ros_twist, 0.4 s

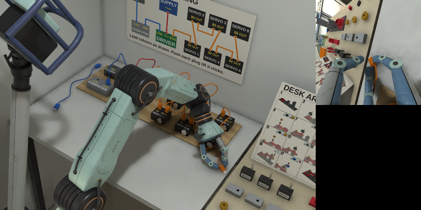R 420 -257 32, -32 -70 -64, 25 59 -77, 25, tips 0 -20 147, 18 10 147, -17 11 147. Base. Camera -607 -607 1152, 66 40 -64, 56 -83 5

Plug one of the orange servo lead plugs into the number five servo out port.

twist: {linear: {x: 0.000, y: 0.000, z: -0.008}, angular: {x: 0.00, y: 0.00, z: 0.00}}
gripper: {position: 0.025}
thumb: {thumb_x: 0.000, thumb_y: 0.000, thumb_z: 0.000}
index: {index_x: 0.000, index_y: 0.000, index_z: 0.000}
middle: {middle_x: 0.000, middle_y: 0.000, middle_z: 0.000}
cmd_vel: {linear: {x: 0.000, y: 0.000}, angular: {z: 0.000}}
